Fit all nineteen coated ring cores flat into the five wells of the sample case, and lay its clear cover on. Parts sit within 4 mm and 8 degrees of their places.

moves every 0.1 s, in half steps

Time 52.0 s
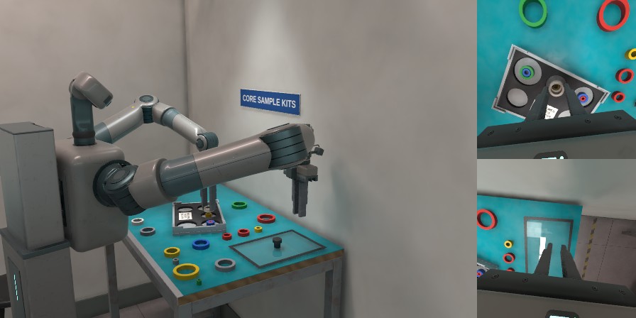C513 R550627581500600500545500411022e526552499 L470644648500600500568500427039e403548693

L496516499
L494526500
L497530500
L497528500
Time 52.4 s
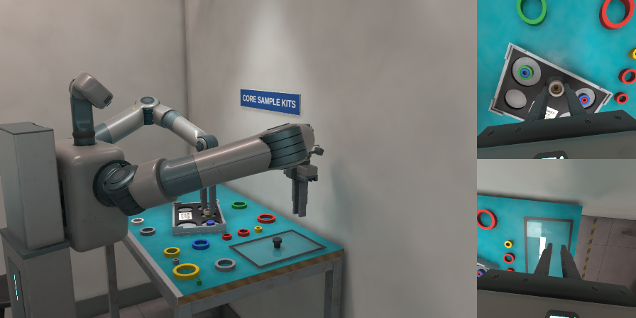C513 R550627581500600500545500411022e526552499 L469647647500600500568500427039e404551694

L497522500
L497512500
L497506500
hold
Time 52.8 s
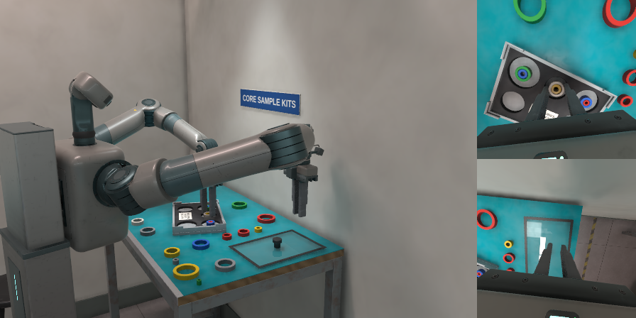C513 R550627581500600500545500411022e526552499 L469650647500600500568500427039e405552694

hold
L497500500500500500510
L497500500500500500508
hold
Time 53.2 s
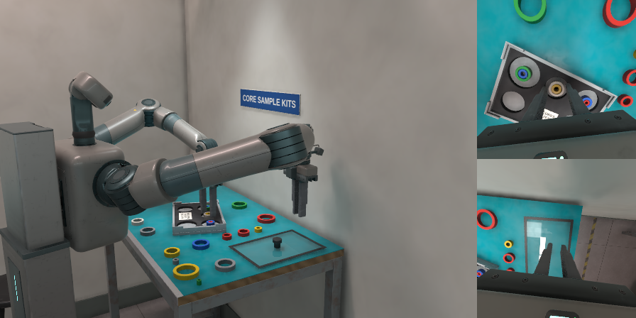C513 R550627581500600500545500411022e526552499 L469650648500600500568500427048e405552694

hold
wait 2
L497488500e501492496
L498476496e500484494
L497460473e506472484
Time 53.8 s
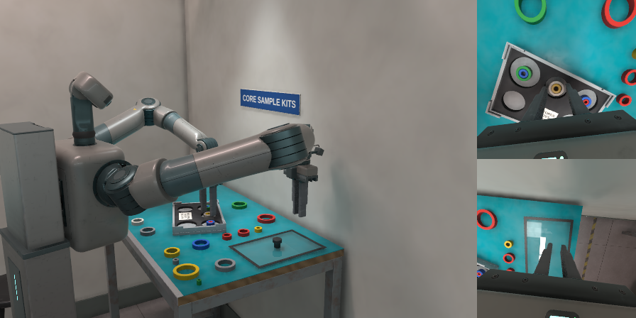C513 R550627581500600500545500411022e526552499 L469649647500600500568500427047e404551694

L495452444
L492460408
L489476384500502500532
L490488369
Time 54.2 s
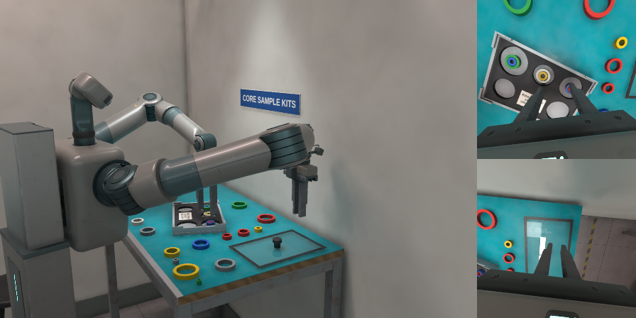C513 R550627581500600500545500411022e526552499 L469643633500600500568500426079e409546688

L490496363e569482428
L488498362e571482419
L488500362
L488500362500502500500
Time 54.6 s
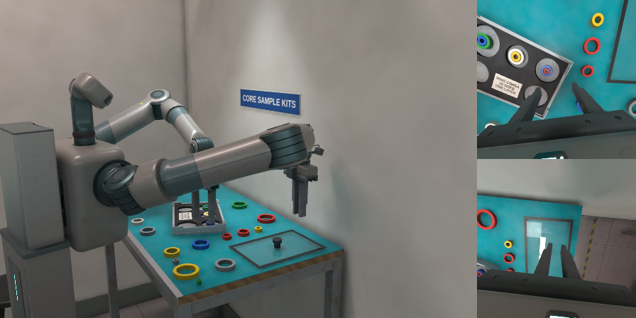C513 R550627581500600500545500411022e526551499 L468643611500600501567500426079e420542676

L490500363
L489500367
L490504377
L493508404
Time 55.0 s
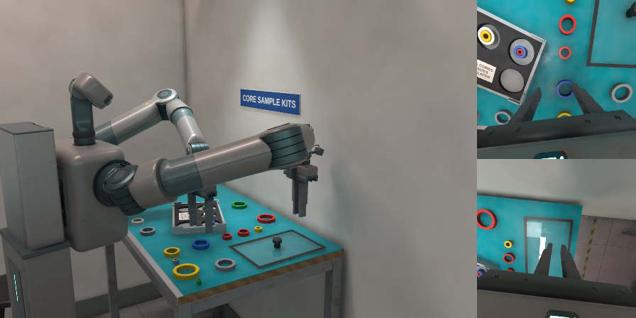C513 R550627581500600500545500411022e526551499 L466643591500600501567501426079e430541661

L497514435
L500516465
L501514484
hold
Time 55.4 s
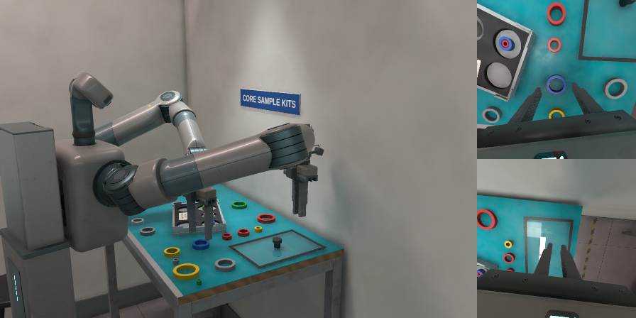C513 R550627581500600500545500411022e526551499 L467646584500600501567501426079e435543654

hold
hold
hold
L499510501e503504497
L499520501
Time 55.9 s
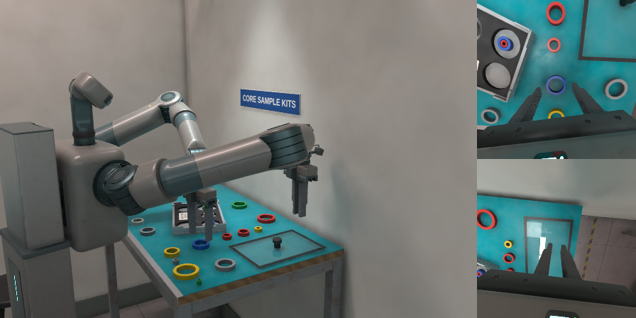C513 R550627581500600500545500411022e526551499 L467647584500600500567501426079e435543654

L499532501
L497534500
L497530500499502499500
L497522500
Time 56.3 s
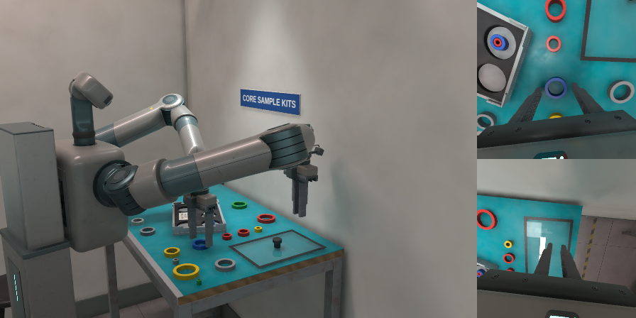C513 R550627581500600500545500411022e526552499 L467652584500600500566500425079e436545653

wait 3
L497498500500500500468
hold
hold
L497498500
hold
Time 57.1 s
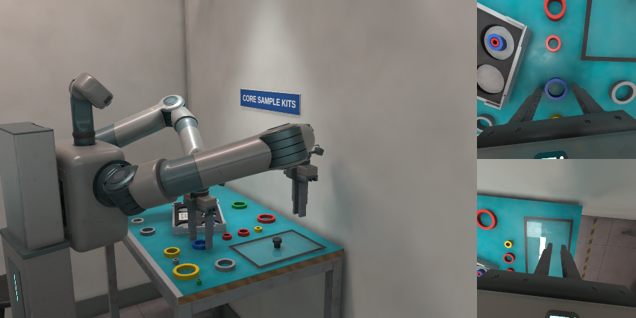C513 R550627581500600500545500411022e526552499 L467653584500600500566500425079e437547654

hold
hold
hold
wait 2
L497486500
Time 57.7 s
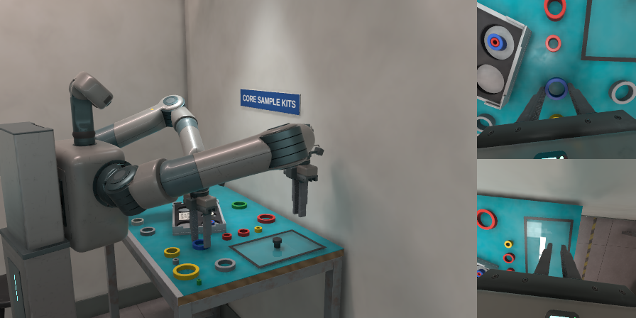C513 R550627581500600500545500411022e526552499 L467653584500600500566500425059e437547654

L496468502
L498436509
L498416526
L500420562500498500500
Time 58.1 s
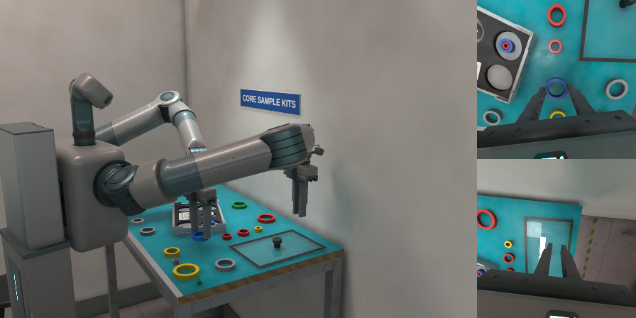C513 R550627581500600500545500411022e526552499 L467644586500600500566500425059e434543655

L503442600e441476579
L503468630
L505486646
L505494648
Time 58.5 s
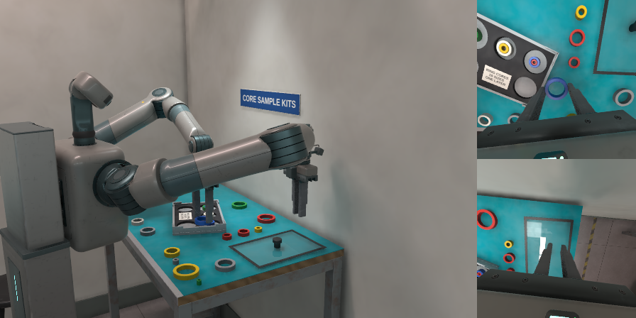C513 R550627581500600500545500411022e526551499 L468639606500600499567499426059e424540669

L504498650
L505498648501498499500
L502498649e428520578
L503502644e432520568
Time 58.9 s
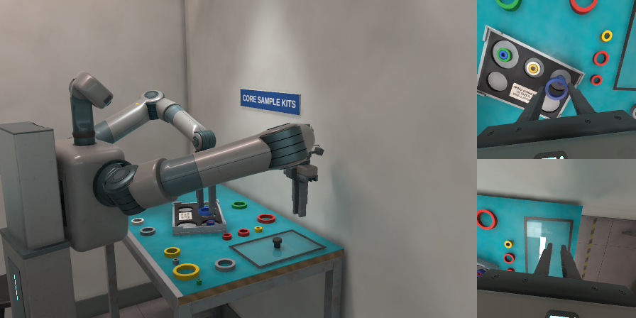C513 R550627581500600500545500411022e526551499 L469639630500600499567499426059e412544684

L503508636
L502518608
L501524576
L499524543
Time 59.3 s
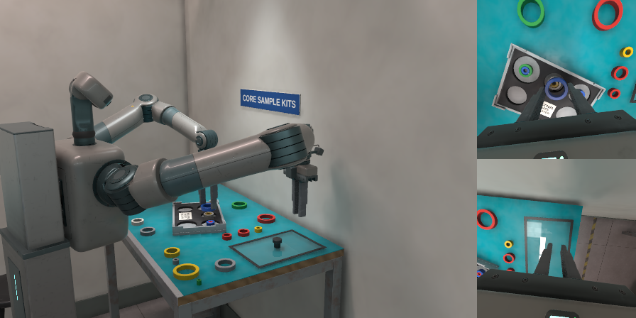C513 R550627581500600500545500411022e526552499 L470642647500600499567499426059e403547693

L499518518
hold
hold
hold
L497498500
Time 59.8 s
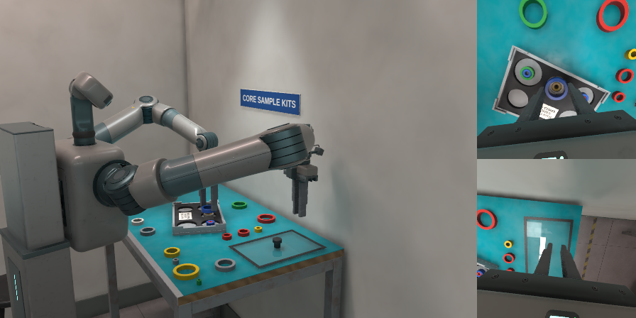C513 R550627581500600500545500411022e526552499 L470644648500600500567500426059e403549694

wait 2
L497504500
L496512499
L496518499
L496520499
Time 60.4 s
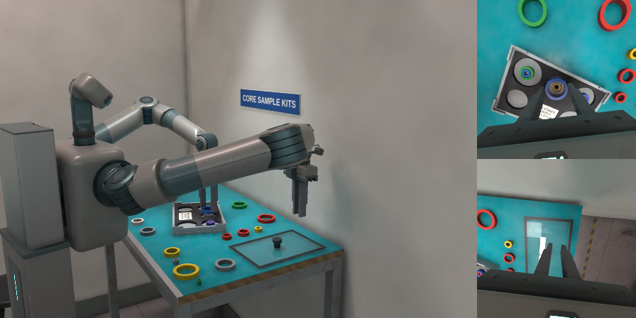C513 R550627581500600500545500411022e526552499 L470646648500600500567500426059e403550694

L497520500
L497518500500498500500
L497518500
L497514500
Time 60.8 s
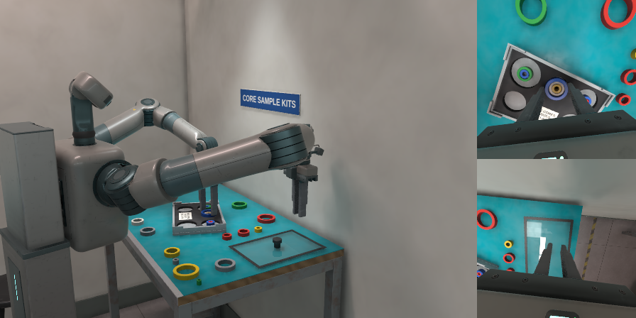C513 R550627581500600500545500411022e526552499 L469649648500600500568500426059e404552694

L497510500
hold
hold
hold
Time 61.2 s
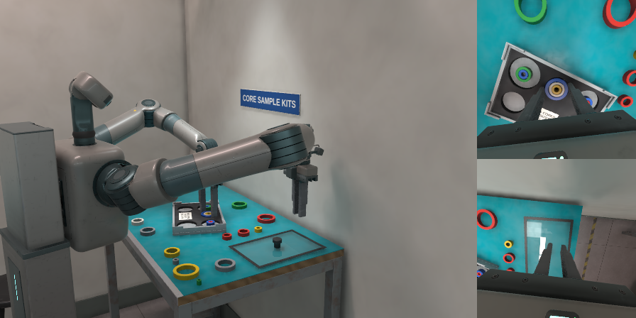C513 R550627581500600500545500411022e526552499 L469650648500600500568500427059e404553694

L497500500500500500510
L497500500500500500505
hold
hold
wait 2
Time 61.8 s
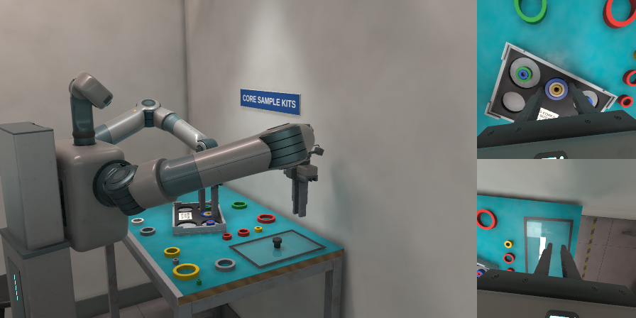C513 R550627581500600500545500411022e526552499 L469650648500600500568500427064e404553694

R485498505500500500540 L500488500
R468500511500498500540 L496474504
R435504524500498500540 L482454519e472472507
R405506535500496500514 L462442538500496500500
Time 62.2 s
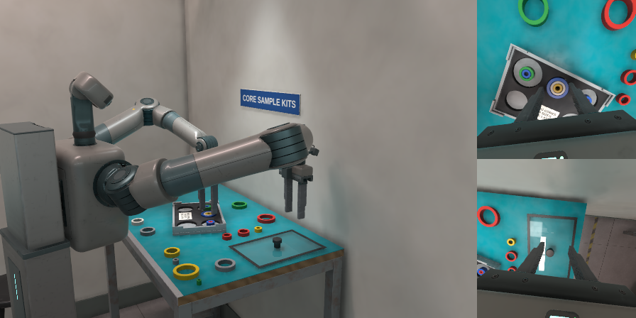C513 R544627583500600500545500411068e526551500 L469646649500600500568500427064e403551695

R380510545500496500500e500480538 L439444564500492500500
R368510550500494500500 L423454584500490500500
R359512553500494500500 L412466599500490500500
R357512553500494500500 L408472603500490500500
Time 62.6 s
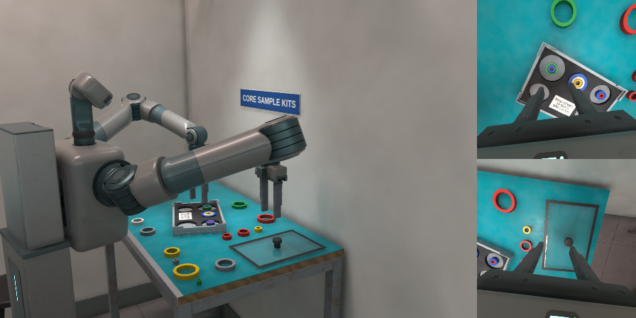C513 R524629591501600500548500412068e526548506 L457639662501600500572500430064e388547701

R357514553e498474579 L407472602500488500500e377498545
R357514553499494501500e494470589 L407472602500488500500e377498537
R357514553e490468600 L407472602501488501500
R357514553500494503500e486472607 L407472602501488501500
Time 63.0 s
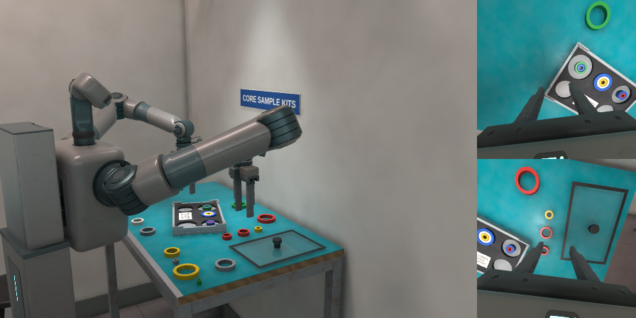C513 R501632599501600499550499414068e525543519 L442635679501600500576499435064e367546708

R357514553501494501500e482474614 L407472602501488501500
R355514552e477476620 L407472602500488500500
R355514552501494501500e469478629 L407474602500488500500
R357514553e460478632 L410474602501490501500
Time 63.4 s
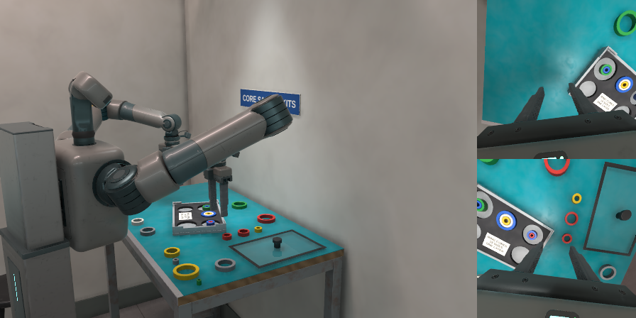C513 R479634608501600500553499415068e521538538 L428631695501600500580499440064e347548711

R358514552500494503500e452480635 L415474596501490501500
R359514550 L422476586501490501500
R359514550501494501500 L436480566
R359514550501494501500e428492635 L455486546501494501500
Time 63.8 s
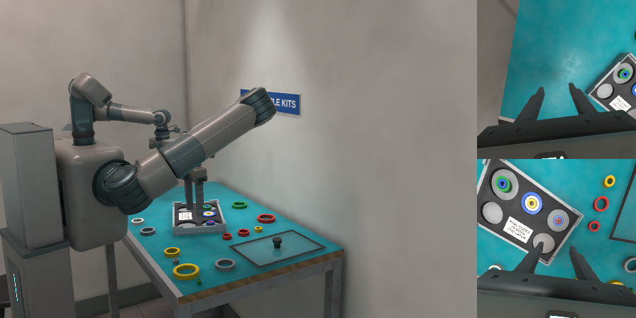C513 R456637617501600500555499416068e512534560 L416628709501600500583499444064e332552711

R358514552501494501500e418494634 L474490525
R359514550501494501500e409498629
R358514552e403502623
R359514550501494501500e399506616
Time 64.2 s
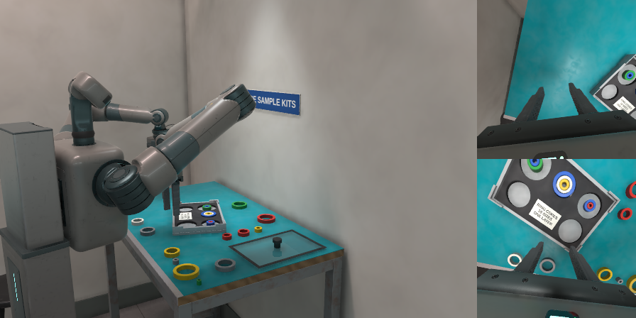C513 R434639625501600500557499418068e498533581 L414627711500600500584500445064e329553711

R358514552e396510611
R359514550501494501500e391516604
R362516550501494501500e391520595
R370518547e395524585
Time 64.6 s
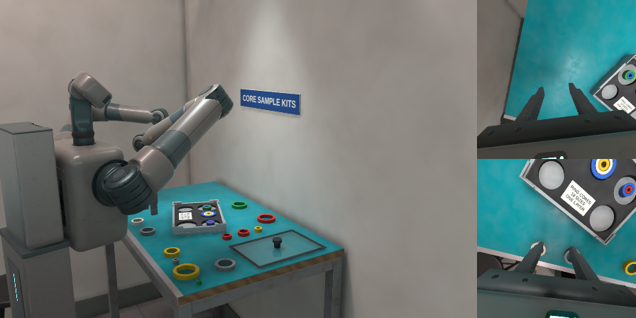C513 R411642633501600500560499420068e480534598 L414627711500600500584500445064e329553711

R396520540501496501500e414526567
R425522529e437524548
R458520519
R482516508
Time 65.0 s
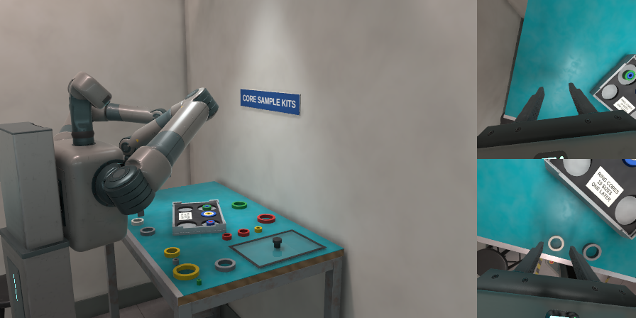C513 R400645638501600500561499421068e468538607 L414627711500600500584500445064e329553711

hold
hold
hold
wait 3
R503500497 L504498496
